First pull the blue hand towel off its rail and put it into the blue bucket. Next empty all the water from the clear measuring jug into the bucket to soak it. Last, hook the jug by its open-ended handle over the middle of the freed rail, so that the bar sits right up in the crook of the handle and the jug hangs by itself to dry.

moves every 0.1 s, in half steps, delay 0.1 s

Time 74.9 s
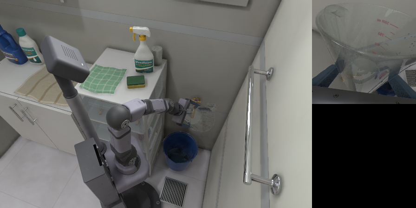C550 R560735428563571529465561429120e467647362

R500488500e500488500
hold
R500498500
hold
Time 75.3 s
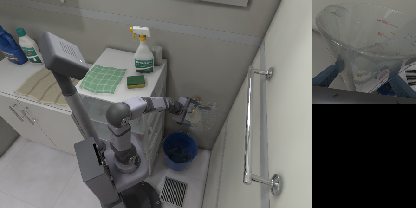C550 R560734428563572529465560428120e467644362

hold
hold
hold
hold
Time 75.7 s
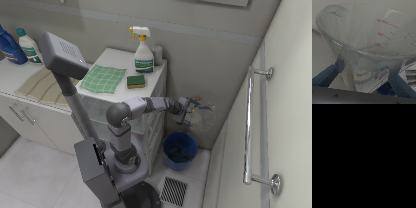C550 R560734428563571529465561429120e467644362

R500490498498502498500
R503476494499504496500
R506456487499508494500
R509440479497512491500
